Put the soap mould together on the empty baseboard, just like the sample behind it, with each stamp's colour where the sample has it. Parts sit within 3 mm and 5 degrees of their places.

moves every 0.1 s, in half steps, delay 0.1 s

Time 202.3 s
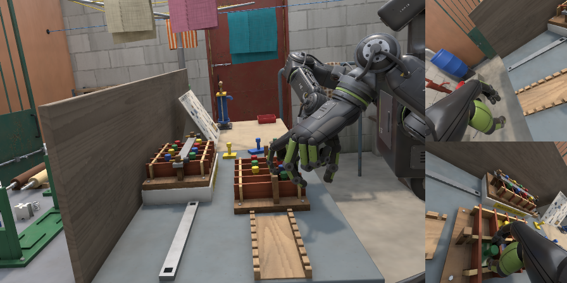C514 R546589492501600499417501556034t515522624i523572625m506572625r490541565l478540558e574516551 L539556393500600501600500509033t515477625i523429626m507429625r490460566l478461559e606553352

Rl501500501
R500494502r500500501
R500474506e508480500
R497456518500502500500l500499501
R486458554500504500500
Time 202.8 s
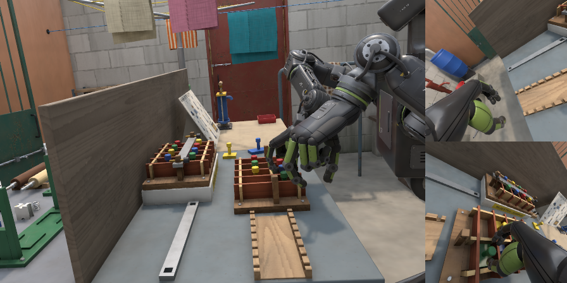C514 R545584495501600500418501557034t515522624i523572625m506572625r490540566l479539559e575513553 L539556393500600501600500509033t515477625i523429626m507429625r490460566l478461559e606553352

R475472593500506500500
R468486617500506500500
R467496625500508500500e543504594
R467500625500508500500e547508588
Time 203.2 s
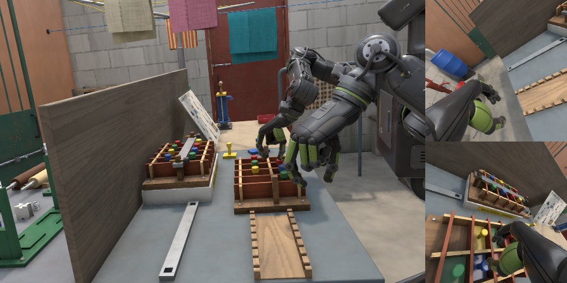C514 R539581516501600499421501561034t515522624i523572625m506572625r490540566l478539560e583513572 L539556394500600501600500509033t515477625i523429626m507429625r490460566l478461559e607553352

R467498625500508500500e549512582
R465498625500508500500e549516574
R465498625500508500500e550518566
R467500625502508500500e548516556
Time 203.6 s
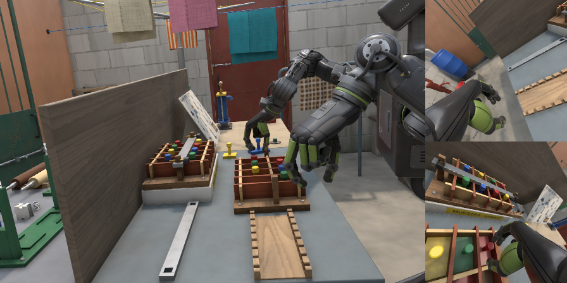C514 R531581543502600499424502565034t515522624i523572625m506572625r490540566l478539560e594516589 L539556393500600501600500509033t515477625i523429626m507429625r490460566l478461559e607553352

R467498625502508502500
R465498625500510502500
R465500625500510500500
R467498625500508500500e529516527
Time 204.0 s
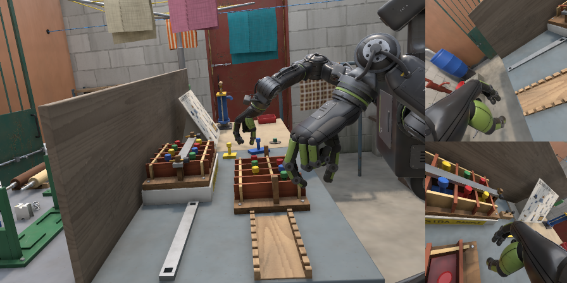C514 R524581570502600499429502570034t515522624i523572625m506572625r490540566l478539560e603521599 L539556393500600501600500509033t515477625i523429626m507429625r490460566l478461559e607554352

R467498625500508502500e525512521
R467498625502508502500
R468500623502508500500
R468502617500508502500
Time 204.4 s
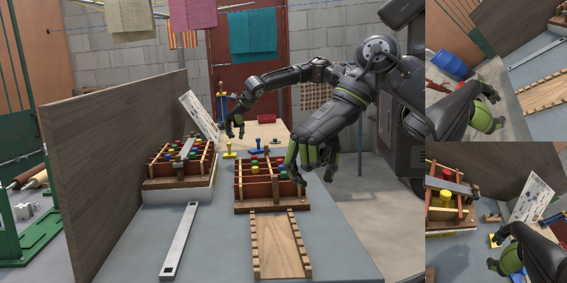C514 R516581597502600499433502574034t515522624i523572625m506572625r490540566l478539560e606524602 L539556393500600501600500509033t515477625i523429626m507429625r490460566l478461559e607554352

R470510605500508502500
R479522571e486516495
R489530538e490514498
R495520514502502502500e494506498
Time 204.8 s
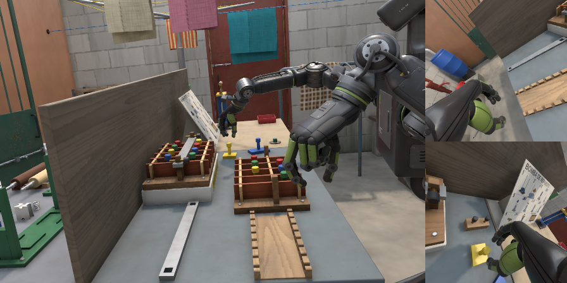C514 R512586614502600499436502576034t515522624i523572625m506572625r490540566l478539560e604529602 L539556394500600501600500509033t515477625i523429626m507429625r490460566l478461559e607553352

Re498504500
hold
hold
R498514498
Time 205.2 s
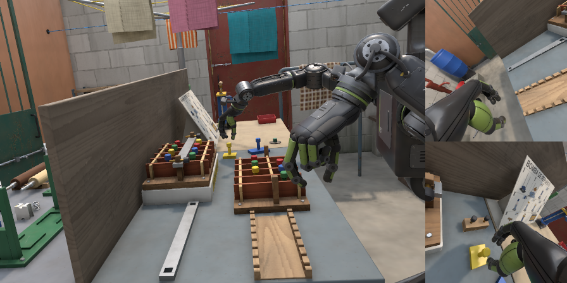C514 R511587614501600499436501577034t515522624i523572625m506572625r490540566l478539560e604529602 L539556393500600501600500509033t515477625i523429626m507429625r490460566l478461559e607553352

R498530496500498502500
R498534498
R500528500
R500516500
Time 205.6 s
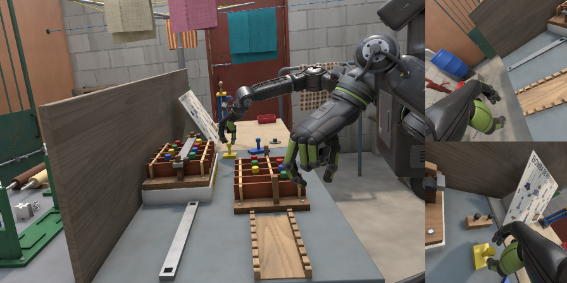C514 R511594614500600499436501577034t515522624i523572625m506572625r490540566l478539560e603532602 L539556394500600501600500509033t515477625i523429626m507429625r490460566l478461559e607553352

hold
hold
Rt500504500i500496500m500495500
hold
Rt500504500i500496500m500495500
